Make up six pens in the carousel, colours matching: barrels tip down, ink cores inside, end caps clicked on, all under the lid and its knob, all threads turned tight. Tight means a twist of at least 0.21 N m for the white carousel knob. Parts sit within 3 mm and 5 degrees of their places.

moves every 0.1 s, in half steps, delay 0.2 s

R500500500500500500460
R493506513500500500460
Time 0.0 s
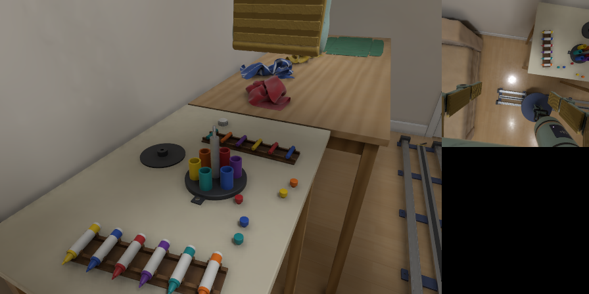C531 R496505253500600500545500589176e593357276

R480518532500500500460
R467530555500500500460
R457538571500500500460
R453540580500500500460
R450544583501500502460
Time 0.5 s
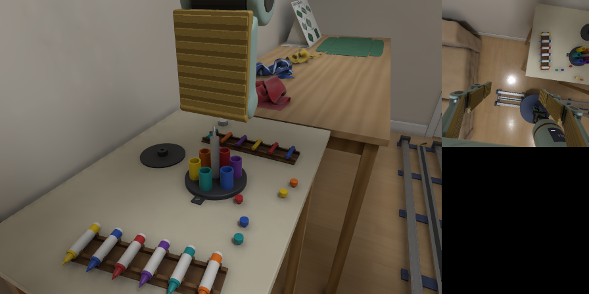C531 R490511263500600500545500590122e586360279

R450544583501500502460
R450542583504500503460
R448544584504500503460
R450544583504500503467
R450544583
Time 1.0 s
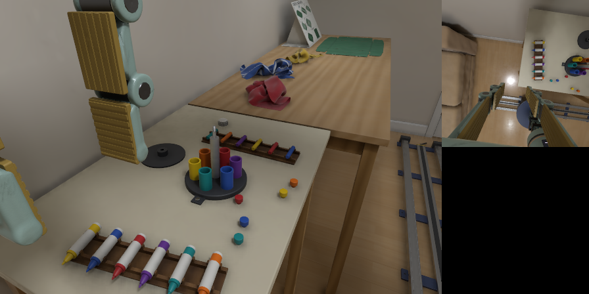C531 R479521282501600499544500590057e574366286

R450542583
R451540581
R454540577
R463534561
R473524545
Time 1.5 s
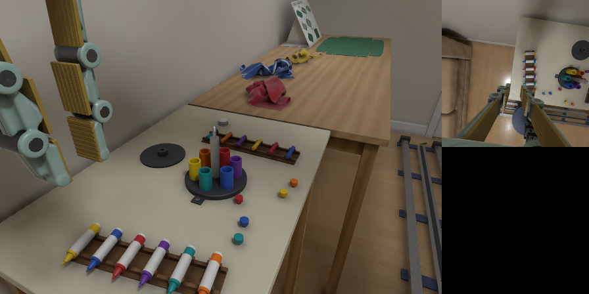C531 R465533305502600499544500590031e557377299

R488512524
R494504510
hold
hold
R501500502
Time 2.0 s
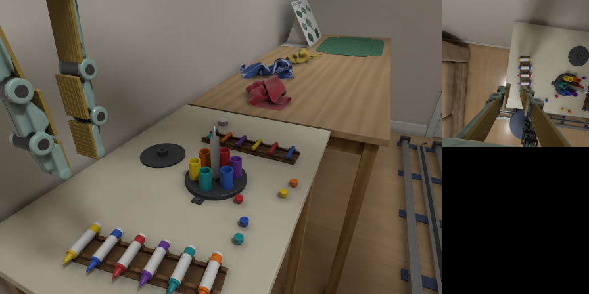C531 R461536312501600500544500590031e554380302

R502506513498502501500
R505514524497506499500
R508528534491516496500
R509540536483528493500
R510552542475540490500
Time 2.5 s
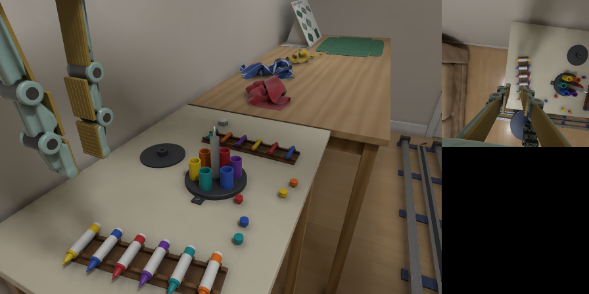C531 R462539316501600497549502587031e552381305

R511558544470550488500
R512560546467556488500
R509562545464558487500
R510558542464558487500
R510558542464558487500
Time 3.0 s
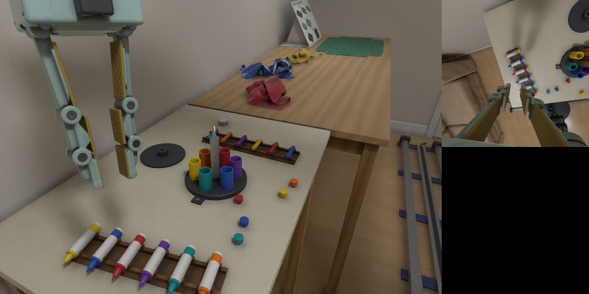C531 R465554327505596471582512556031e543393325

R510558542464558487500
R510560542462558488500
R510564542463560489500
R511564544465558488500
R509562540470552490500
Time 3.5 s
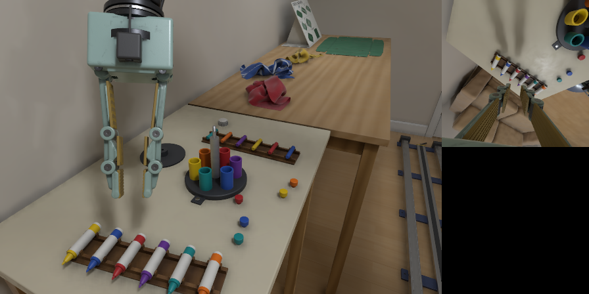C531 R467569337494582443600509503031e539409351

R508560534474542493500
R507554523484528495500
R504546516492514497500
R501526506498506501500
hold
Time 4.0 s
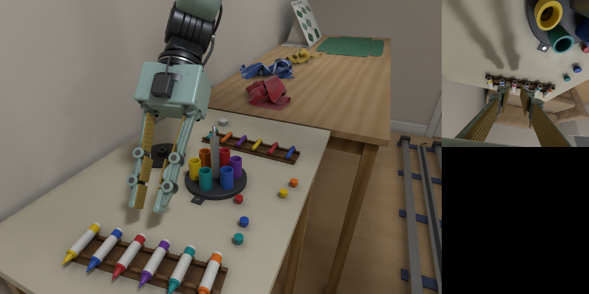C531 R468584345480570432596499471031e538424368

hold
hold
R496508491
R491518482502500499500
R489526474
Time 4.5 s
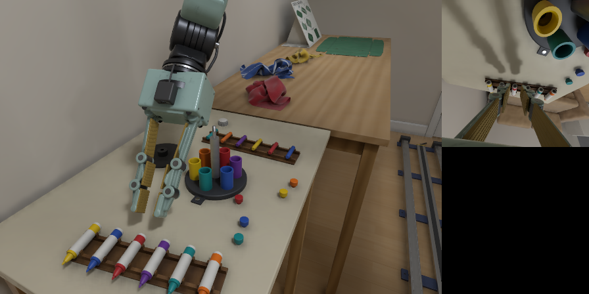C531 R469585345479570432595500470031e538425368

R491528473
R493526477
R494522479500500500500
R495514485
R498508492
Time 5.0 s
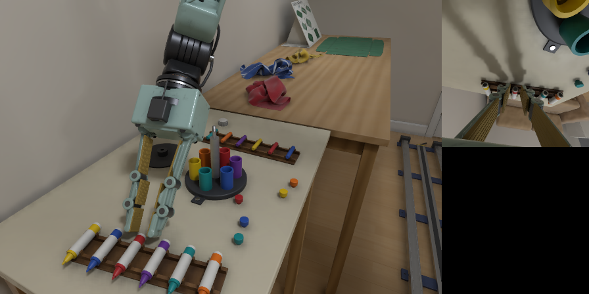C531 R466592339479571433596500471031e533429365

R499504498
hold
hold
R500500500500500500477
hold
hold
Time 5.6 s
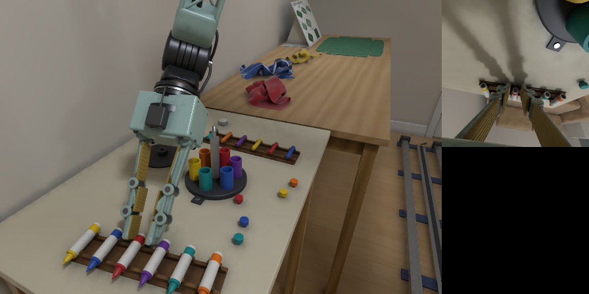C531 R466593338479571433596500471031e532430365

hold
hold
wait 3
R504480503
R507460510
R519440529
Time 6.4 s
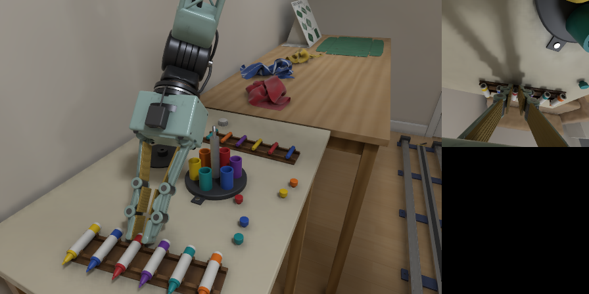C531 R466593338479571433596500470016e533429365

R531434545
R541426560500498500500
R543428563501494502500
R534446550504488504500
R524464535508480512500
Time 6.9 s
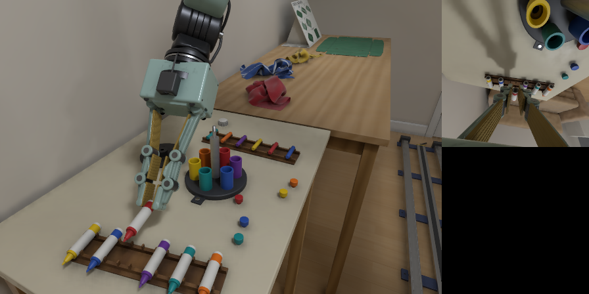C531 R473576348478572434595502470016e545415368

R521472528514472520500
R522468534522464527500
R525462537528458533500
R526460538530454538500
R526460538531452540500
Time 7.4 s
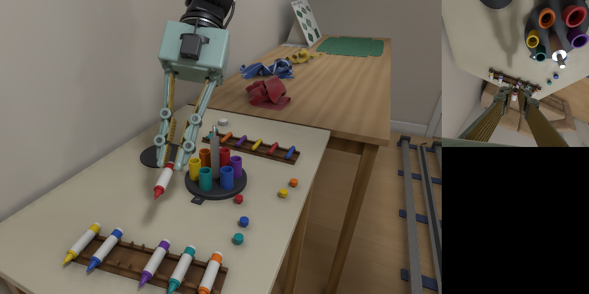C531 R479566358479576438597521493016e554405367

R526462538533450539500
R525464537532450538500
R525466537532450538500
R523466538531452540500
R525468537531452540500
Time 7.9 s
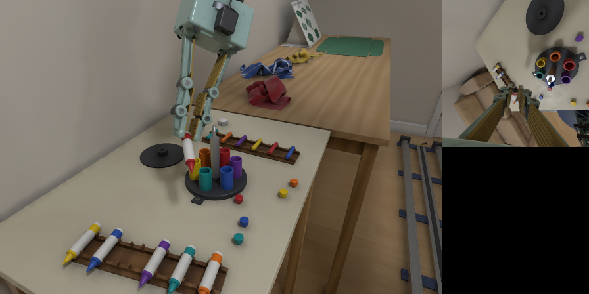C531 R486556368474583451576549543016e566392363

R525470537530454538500
R524474535530456537500
R524476535529456535500
R525478537529456535500
R524482539526458534500
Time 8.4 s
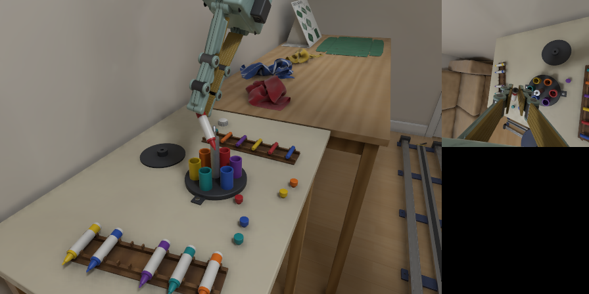C531 R492549377462584461530551580016e578383362

R524486539526460534500
R526496538524460535500
R529508539524460535500
R525522537523460533500
R520532530524462530500
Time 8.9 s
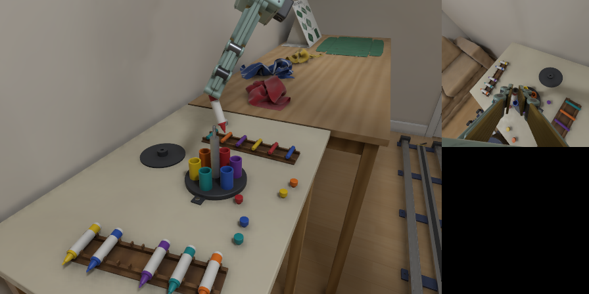C531 R499545387450579464483532593016e586382369

R514542524524464530500
R511548517521468528500
R507550510516474523500
R504552504
R503544501
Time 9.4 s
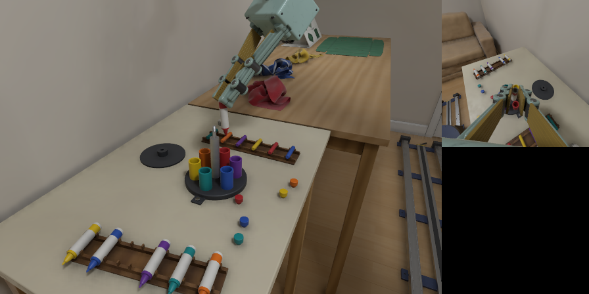C531 R503555394442572461448504585016e586392383

R500524500
R500506500502500499500
hold
hold
R500508500
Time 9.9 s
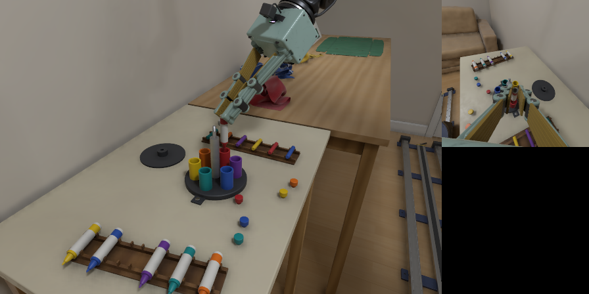C531 R504562394441571461445500584016e584396386

R500516500
R500526500501500502500
R500530500
R500532500
R500532500
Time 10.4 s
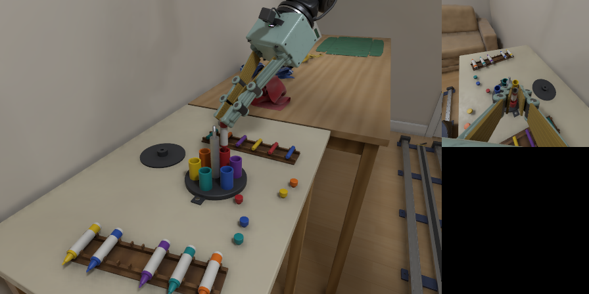C531 R504566394441571461445500583016e582399388

R500524500
R500518500
R500512500
R500506500
R500502500
